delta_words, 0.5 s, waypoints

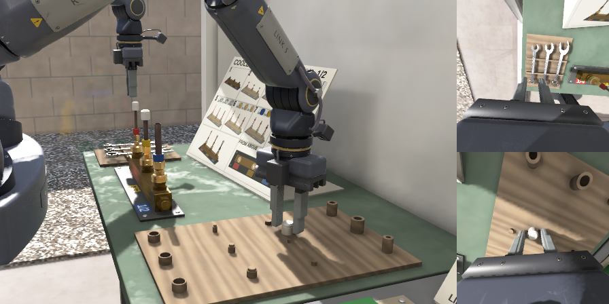R 103 323 761, 0 100 0, 73 0 -68, 33. L -263 182 1326, 0 100 0, 34 0 -94, 24. Base. Camera 1131, 0 26 97, 100 -1 0

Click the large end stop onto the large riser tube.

R away 1 close 18 L right 0 tipaway 0 B500500500
